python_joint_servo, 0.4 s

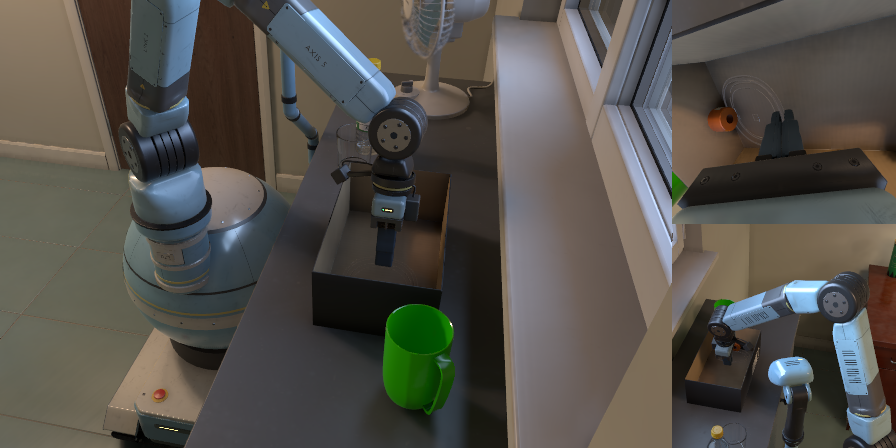R joints -49 20 23 109 -25 51 -4, 429 530 53, 21 -1 -98, -98 0 -21, 5. Camera 1160 586 693, -77 -15 -62, -20 98 1
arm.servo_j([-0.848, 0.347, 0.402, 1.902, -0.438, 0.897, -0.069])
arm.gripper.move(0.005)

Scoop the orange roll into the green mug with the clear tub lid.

arm.servo_j([-0.980, 0.349, 0.312, 1.968, -0.699, 0.843, 0.180])
arm.gripper.move(0.000)
